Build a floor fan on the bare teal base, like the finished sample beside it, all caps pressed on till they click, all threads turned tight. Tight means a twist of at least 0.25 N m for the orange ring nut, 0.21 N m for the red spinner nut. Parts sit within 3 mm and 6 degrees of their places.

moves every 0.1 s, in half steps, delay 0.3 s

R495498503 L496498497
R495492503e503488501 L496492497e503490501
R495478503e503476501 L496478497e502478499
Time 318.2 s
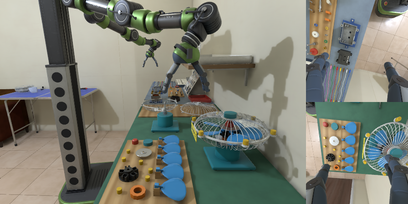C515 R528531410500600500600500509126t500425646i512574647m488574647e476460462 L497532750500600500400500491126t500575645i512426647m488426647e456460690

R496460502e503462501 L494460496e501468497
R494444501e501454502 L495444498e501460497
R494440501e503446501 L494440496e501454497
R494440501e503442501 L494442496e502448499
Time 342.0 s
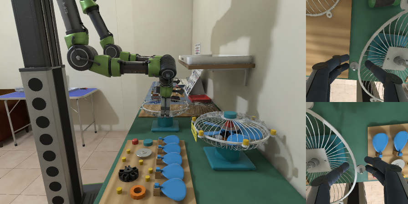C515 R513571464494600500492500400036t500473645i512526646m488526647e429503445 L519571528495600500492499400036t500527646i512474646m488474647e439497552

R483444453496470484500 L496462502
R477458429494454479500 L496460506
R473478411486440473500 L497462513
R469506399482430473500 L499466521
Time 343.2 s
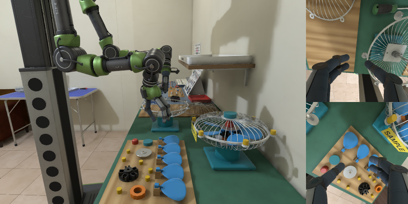C515 R504568426528595489571472436058t500462645i512537646m488537647e417504445 L520556538496600499492499400036t500527646i512474646m488474647e437498556

R468524397476416519500 L505518576
R467520400480416522500 L504522574501500497500
R469516399483416524500 L504522574501500497500
R470516401486414525500 L503522572
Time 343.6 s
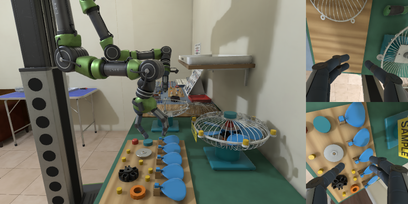C515 R498575408529595490594470484058t500462645i512537646m488537647e420504443 L521558551497600499492499400036t500527646i512474646m488474647e438498559

R470516401488414524500 L503520568501500497500
R471518403490414525500 L502518562
R469520404492414524500 L503516555501500497500
R471524407497418524500 L501514547
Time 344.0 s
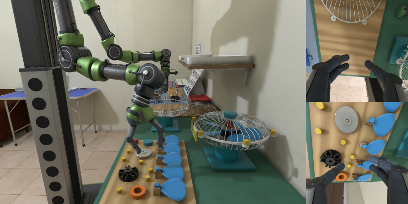C515 R493578391520598494592484535058t500462645i512537646m488537647e424503440 L522562564499600499492499400036t500527646i512474646m488474647e440496564

R474530417497426521500 L499512538
R479534432499440516500 L500510531
R485536449501454511500 L501508524
R491528469501470506500 L500504518
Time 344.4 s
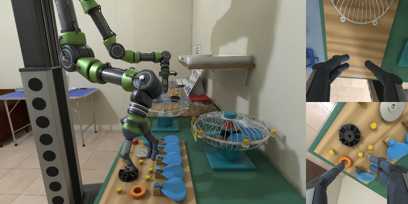C515 R487582375507600499565497576058t500462645i512537646m488537647e427503436 L522566574500600499492499400036t500527646i512474646m488474647e442495567

R496516484
hold
hold
hold
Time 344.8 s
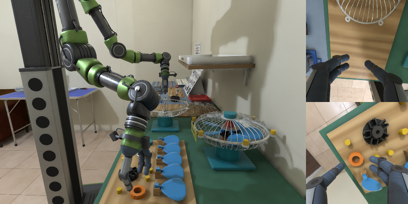C515 R485588366500600501543499590058t500462645i512537646m488537647e430502433 L522567577500600499492499400036t500527646i512474646m488474647e444494568

R500512500
R499524498
R499532498
R499530498
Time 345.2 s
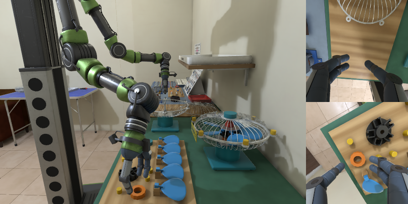C515 R485589366500600500542500591058t500462645i512537646m488537647e430502433 L522567578500600500492500400036t500527646i512474646m488474647e444494568

R499528498
R497524499
hold
R498506501
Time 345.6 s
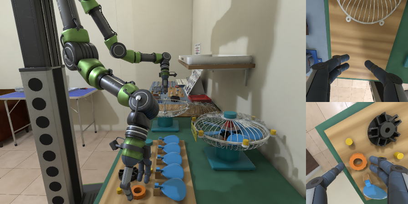C515 R485594365500600500542500591058t500462645i512537646m488537647e432501431 L522567578500600500492500400036t500527646i512474646m488474647e444494568

hold
Rt500504500i500496500m500496500
R498498501t500505500i500495500m500495500
Rt500505500i500495500m500495500
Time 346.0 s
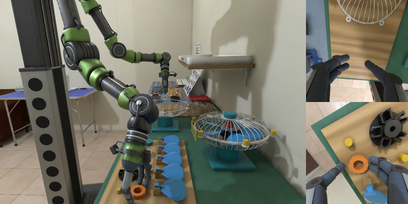C515 R485597365500600500542500591058t500462645i512537646m488537647e433501430 L522567578500600500492500400036t500527646i512474646m488474647e444494568

Rt500505500i500495500m500495500
Rt500505500i500495500m500495500
Rt500505500i500495500m500494500
Rt500505500i500495500m500494500
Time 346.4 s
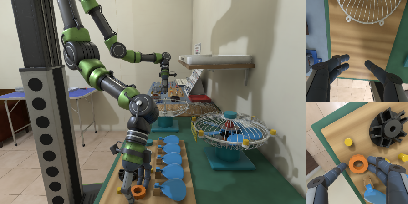C515 R485596365500600500542500591047t500467646i512532646m488532647e433501430 L522567578500600500492500400036t500527646i512474646m488474647e444494568

Rt500505500i500495500m500494500
Rt500501500i500499500m500498500
Rt500506498i500496499m500495498
Rt500511496i500493498m500492497
Rt500514496i500490498m500489497
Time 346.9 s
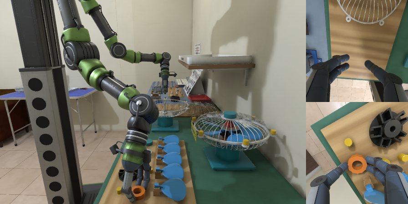C515 R485596365500600500542500591039t500471646i512527647m488527647e433501430 L522567578500600500492500400036t500527646i512474646m488474647e444494568

Ri500490497
hold
hold
R498480501m500489497
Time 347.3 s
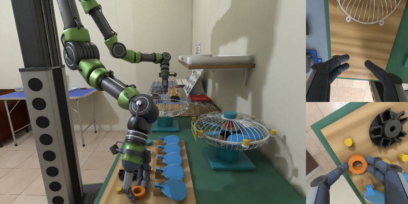C515 R485597365500600500542500591037t500473645i512527647m488527647e433501430 L522567578500600500492500400036t500527646i512474646m488474647e444494568

R499462503500498500500
R503444519500490500500
R509436540500480500500
R517432572500464500500
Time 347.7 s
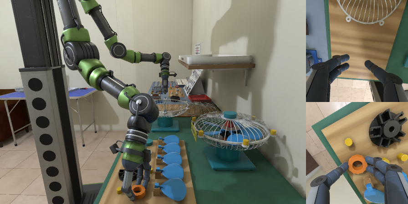C515 R485594365500600500542500591036t500473645i512527646m488526647e432501431 L522567578500600500492500400036t500527646i512474646m488474647e444494568

R523428598500452500500
R526430621500440500500
R529432633500434500500
R530438639500430500500
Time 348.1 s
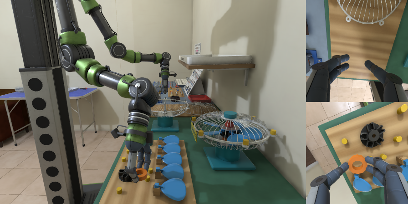C515 R488583376500600500525500597036t500473645i512527646m488526647e423503440 L522567578500600500492500400036t500527646i512474646m488474647e444494568

R533444640502428499500
R534448642502428499500
R535452644502426499500
R536456646502426499500
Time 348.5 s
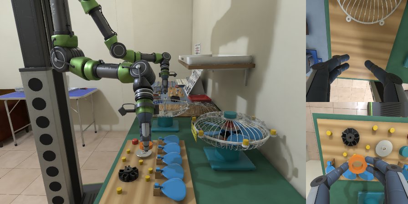C515 R493571399499600499484501599036t500473645i512527646m488526647e410504447 L522567578500600500492500400036t500527646i512474646m488474647e444494568

R534460646502426499500
R535462648502426499500
R535464648502426499500
R536466650504424500500
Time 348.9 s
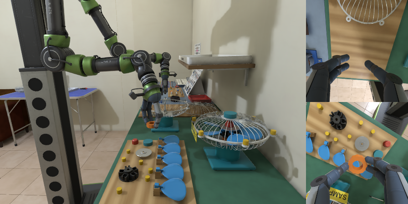C515 R499563425500600499443501582036t500473645i512527646m488526647e403503446 L522567578500600500492500400036t500527646i512474646m488474647e444494568

R538470649504424500500
R536474650503424501500
R536478650502424499500
R537484652502424499500
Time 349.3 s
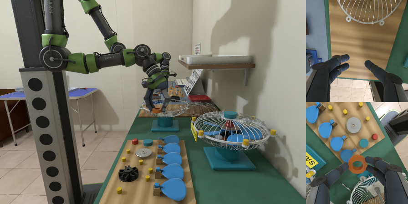C515 R505557451500600499413500549036t500473645i512527646m488526647e405503443 L522567578500600500492500400036t500527646i512474646m488474647e444494568

R538492649503426501500
R534502638503432501500
R529512620503440501500
R521522590504454498500
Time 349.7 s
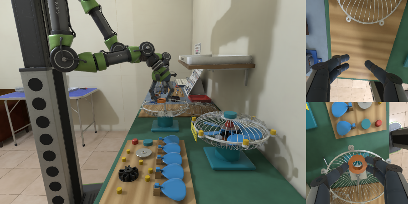C515 R512554477500600499400500506036t500473645i512527646m488526647e414504445 L522567578500600500492500400036t500527646i512474646m488474647e444494568

R515526560504470498500
R506518530502484499500
hold
hold
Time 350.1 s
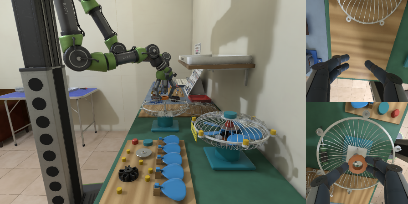C515 R516558494500600499403500476036t500473645i512527646m488526647e422503449 L523567578500600500492499400036t500527646i512474646m488474647e444494568

R497500499
hold
hold
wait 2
R498500496
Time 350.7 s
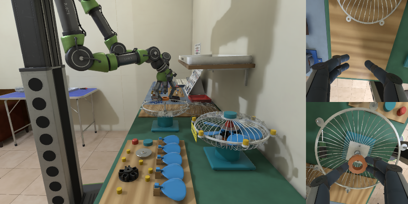C515 R516559496500600500404500473036t500473645i512527646m488526647e423503449 L522567578500600499492499400036t500527646i512474646m488474647e444494568

hold
hold
R499498498
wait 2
R497512499499500503500
R497526499497500504500
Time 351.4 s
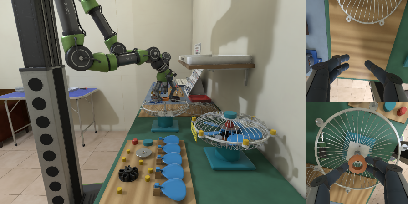C515 R516559496500600500404500473036t500473645i512527646m488526647e423503449 L522567578500600500492499400036t500527646i512474646m488474647e444494568

R497546499
R497556499
R497560499
R497554499
R497542499
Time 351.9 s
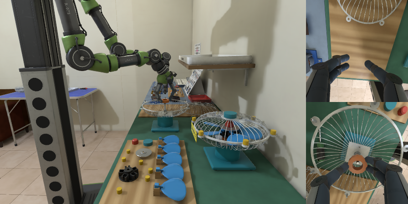C515 R516564496498600498404498473036t500473645i512527646m488526647e424503450 L522567578500600500492499400036t500527646i512474646m488474647e444494568

R499530498
R499522498
R499516498
R497510499
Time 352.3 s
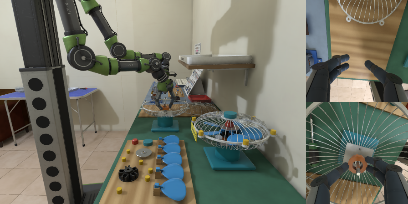C515 R516573496498600498404498473036t500473645i512527646m488526647e425503450 L522567578500600500492499400036t500527646i512474646m488474647e444494568

hold
hold
hold
hold
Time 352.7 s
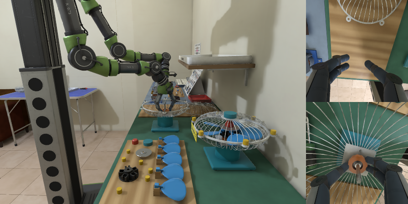C515 R516576496499600498404498473036t500473645i512527646m488526646e425503451 L522567578500600500492499400036t500527646i512474646m488474647e444494568

R499498498500524500500
R499498498500550500500
R499498498500584500500
R496498497500608500500
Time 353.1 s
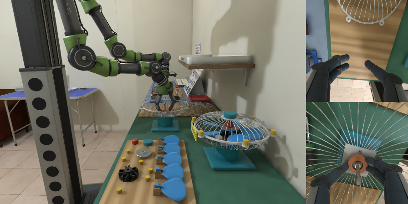C515 R516576495498600499403498476036t500473645i512527646m488526647e425503451 L522567578500600500492499400036t500527646i512474646m488474647e444494568

R496498497499622498500
R496498497499628498500
R496498497500630500500
R496498497498630501500
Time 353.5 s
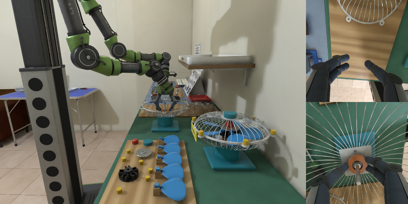C515 R516576495498600500406498533036t500473645i512527646m488526646e430502454 L523567578500600500492500400036t500527646i512474646m488474647e444494568

R497498499498628501500
R496498500498628501500
R496498500500628500500
R496498500501626502500
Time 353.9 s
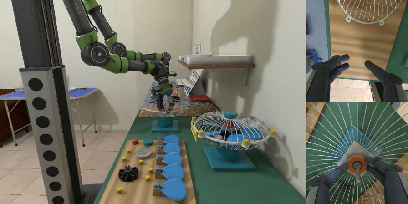C515 R516577495499600501456498590036t500473645i512527646m488526646e440499462 L522567578500600500492500400036t500527646i512474646m488474647e444494568

R496498500501608502500
R496496500501586502500t500509498i500493498m500492498
Rt500503499i500497499m500497499
R497498499500514500500t500499500i500501500m500501500
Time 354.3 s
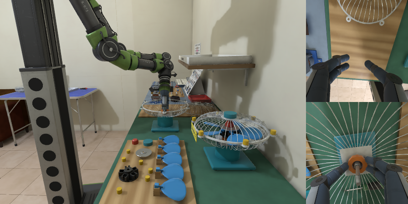C515 R516577495500600502528498596036t500473645i512526646m488526646e450494467 L523567578500600500492500400036t500527646i512474646m488474647e443494568

R497498499500478500500t500498500i500502500m500502500
R499498498500448500500t500497500i500503500m500503500
R499498498500416500500t500496500i500504500m500504500
R501500497499392498500t500495500i500505500m500506500
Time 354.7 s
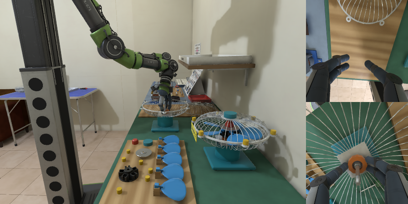C515 R516576495500600501544499590040t500471645i512528646m488528647e452493468 L522567578500600500492499400036t500527646i512474646m488474647e443494568

R501500497498378496500
R501500497498372496500m500503500
R499498498499370498500m500501500
R499498498499370498500
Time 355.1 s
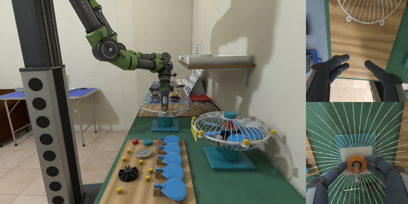C515 R516577495500600501487499599050t500466645i512532646m488533647e445497465 L522567578500600499492499400036t500527646i512474646m488474647e443494568

R499498498501372497500
R500498500501372497500
R500498500501374497500
R500498500501378497500t500503500i500497500m500497500
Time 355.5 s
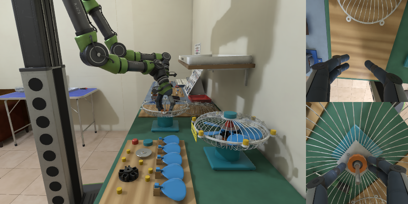C515 R516577495499600501421499561051t500465645i512533646m488534646e433501458 L522567578500600499492499400036t500527646i512474646m488474647e444494568

R500498500501394497500t500505500i500496500m500495500
R500498500500412496500
R500498500501444497500t500505500i500496500m500495500
Rt500505500i500496500m500495500
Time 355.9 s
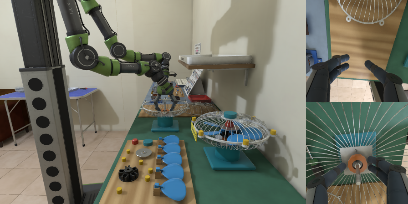C515 R516577496499600500400499492047t500467645i512531646m488532647e426503451 L522567578500600499492499400036t500527646i512474646m488474647e444494568

Ri500501500m500499500
R499500498500500500500t500501500m500501500
R499500498500522500500t500504499i500496499m500496499
R498500496500546500500t500508498i500491499m500491498
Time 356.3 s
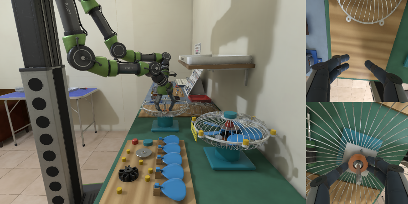C515 R516576496500600500405500468040t500472645i512530646m488529647e425503450 L522567578500600500492499400036t500527646i512474646m488474647e444494568

R498500496500578500500t500512496i500489498m500487497
R498498496500600500500
R498498496499618498500t500513496
R497498495499626498500
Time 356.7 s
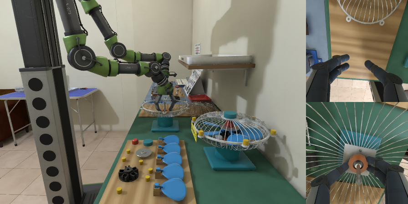C515 R516577496499600500400499491038t500473645i512528646m488528646e426503451 L522567578500600500492500400036t500527646i512474646m488474647e444494568

R497498495499630498500
R496498496497632499500
R496498496498632501500
R496498497498632501500
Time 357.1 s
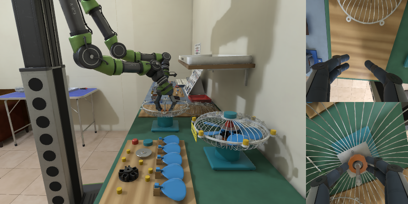C515 R516577495500600501420500560037t500473645i512528646m488528646e432501457 L523567578500600500492499400036t500527646i512474646m488474647e444494568

R495498498500632500500
R495498498498632501500
R495496498498618501500
R495496498499598503500
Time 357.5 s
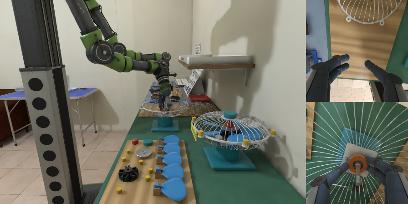C515 R516577495501600500487500599037t500473645i512528646m488528646e444497465 L523567578500600500492499400036t500527646i512474646m488474647e443494568

R495496498501564502500
R495496498500534500500
hold
hold
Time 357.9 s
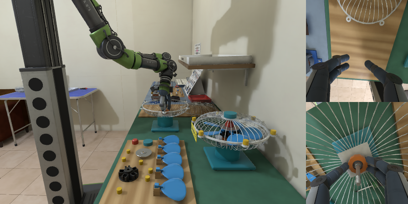C515 R516577495500600500547500588037t500473645i512528646m488528646e453493468 L523567578500600500492499400036t500527646i512474646m488474647e443494568

hold
R497498499500500500500
hold
hold
hold
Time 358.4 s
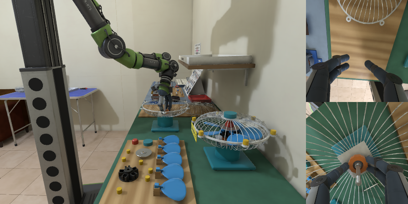C515 R515577495500600500552500585037t500474645i512528646m488528647e454492468 L522567578500600499492499400036t500527646i512474646m488474647e443494568

hold
R497498499500494500500t500506499i500496499m500494499
R497498499500486500500t500500501i500499500m500499500
R497498499500466500500t500499500i500501500m500501500
R497498499500444500500t500498500i500503500m500503500
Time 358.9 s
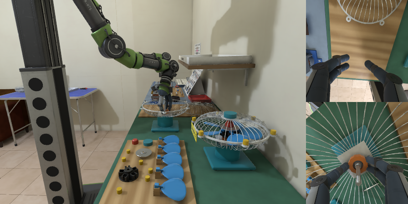C515 R515577495500600499552500585038t500473645i512528646m488528647e454492468 L522567578500600499492499400036t500527646i512474646m488474647e443494568

R499498498502414499500t500497499i500504500m500504500
R501498497502390499500t500494500i500505500m500505500
R501498497500376500500i500503500m500503500
R501498497499370498500
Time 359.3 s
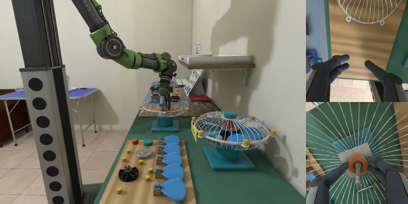C515 R515577495500600500525500597043t500471645i512531646m488531647e450494467 L522567578500600499492499400036t500527646i512474646m488474647e443494568

R502498499499370498500
R501498497499370498500
R500498500499370498500t500499500
R499498498501370497500
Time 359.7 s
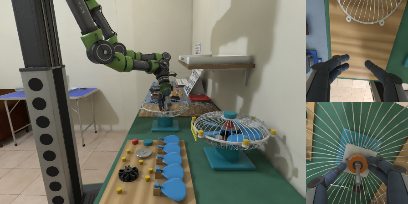C515 R516577495499600500451499587051t500466645i512534646m488534647e439499462 L522567578500600499492499400036t500527646i512474646m488474647e443494568

R500498500502372499500
R500498500502378499500t500503500i500497500m500496500
R500498500501392497500t500505500i500495500m500495500
R500498500503412496500m500495500
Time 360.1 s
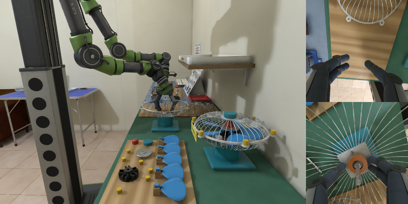C515 R516577495499600500404499527052t500465645i512534646m488534647e429502454 L522567578500600499492499400036t500527646i512474646m488474647e444494568

R500498500501444497500t500505500i500495500m500495500
Rt500505500i500495500m500495500
Ri500501500m500499500
R499500498500500500500t500504500i500501500
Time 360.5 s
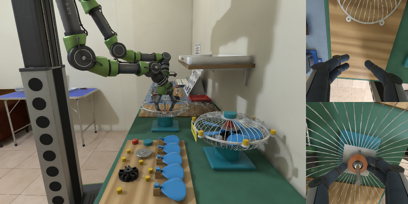C515 R516577496500600500404500472042t500470645i512530646m488529647e425503450 L522567578500600500492499400036t500527646i512474646m488474647e444494568

R500500496500522500500t500503499i500496499m500496499
R498500496500548500500t500507498i500491498m500491498
R498500496500578500500t500508498m500490498
R498498496500600500500t500508498i500492499
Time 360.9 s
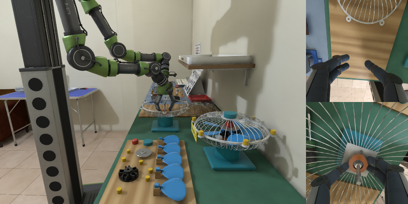C515 R516577496500600500404500471039t500473645i512530647m488529647e425503450 L522567578500600499492499400036t500527646i512474646m488474647e444494568

R498498496499616498500t500509498
R498498496499626498500m500491498
R498498496499630498500
R497498495499632498500t500510497
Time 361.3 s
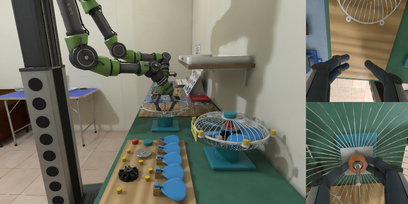C515 R516577495499600500403499525037t500473645i512528646m488527647e428502453 L522567578500600500492500400036t500527646i512474646m488474647e444494568

R497498495500632500500i500492498
R496498496498632501500m500490498
R496498497498632501500t500511497i500491498m500489497
R496498497498632501500t500512497i500490498m500488497
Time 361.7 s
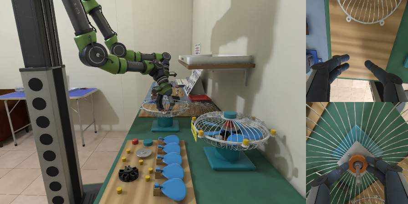C515 R516577495500600501449500586037t500474645i512528647m488527647e438500461 L522567578500600499492499400036t500527646i512474646m488474647e444494568

R496498497498618501500
R496498497498598501500t500511497i500491498m500490498
R496498497501562502500t500505499i500496499m500495499
R496498497501528502500t500499500i500501500m500501500
